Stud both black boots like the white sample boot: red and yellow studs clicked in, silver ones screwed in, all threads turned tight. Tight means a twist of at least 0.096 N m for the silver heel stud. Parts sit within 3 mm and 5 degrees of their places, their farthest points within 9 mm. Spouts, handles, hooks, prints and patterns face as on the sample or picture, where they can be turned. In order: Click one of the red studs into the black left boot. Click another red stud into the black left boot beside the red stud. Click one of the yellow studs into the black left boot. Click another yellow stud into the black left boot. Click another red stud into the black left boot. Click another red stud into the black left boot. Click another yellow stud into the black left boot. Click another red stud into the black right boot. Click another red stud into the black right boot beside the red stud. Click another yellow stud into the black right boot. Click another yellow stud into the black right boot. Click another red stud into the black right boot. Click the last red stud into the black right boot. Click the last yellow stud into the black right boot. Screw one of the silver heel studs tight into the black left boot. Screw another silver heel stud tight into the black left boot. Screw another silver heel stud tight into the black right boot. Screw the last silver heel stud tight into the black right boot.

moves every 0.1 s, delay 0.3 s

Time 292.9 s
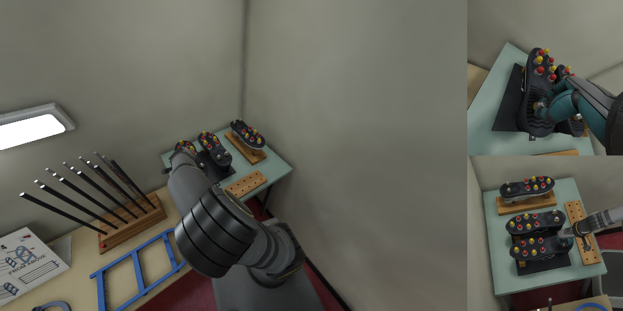C548 R455638353500600500509500600004t512528604i513552605m506538553e487562262

R501500502500535499500
R501499502499532499500t509534481i506470484
R501500502499532500500
R501500501499532500500
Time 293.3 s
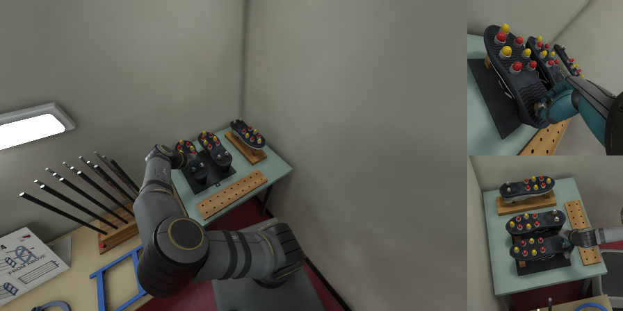C548 R455638353500600501565499576004t510528604i513552605m506538553e475575264

R501500501499531500500
R501500501499531500500
R502500501498531501500
R502499500498531501500t514533481
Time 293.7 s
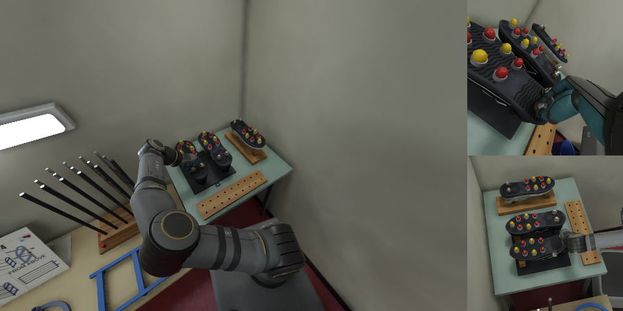C548 R455638353500600501589499546004t508528603i514552605m506538553e471582271

R502499500498525501500
R501499500499518500500
R501499499499512500500t517533481
R501499499499511500500
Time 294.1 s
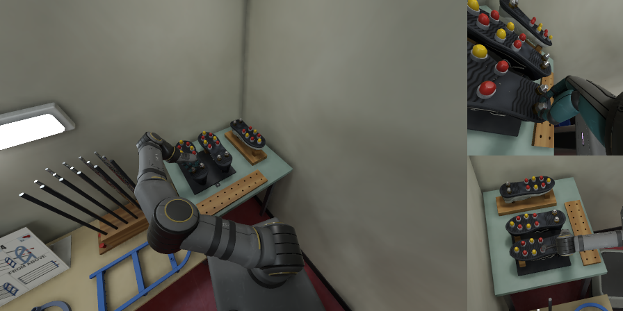C548 R455638353500600501599500516003t505529603i514551605m506538553e469585278

R501499499499511501500t518534481
R501499499499510500500
hold
R501499500500499500500t520534480
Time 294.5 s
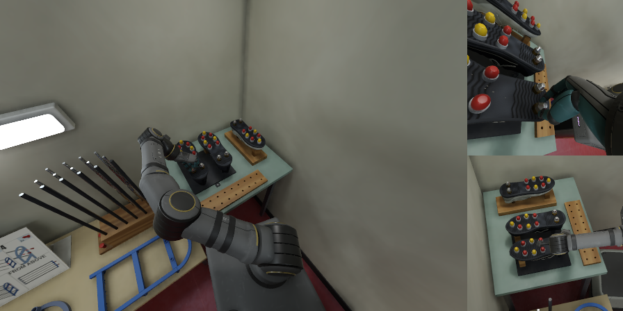C548 R455639353501600500600499496003t505529603i515551605m506538553e469588285

hold
hold
hold
Rt521535479i505471484
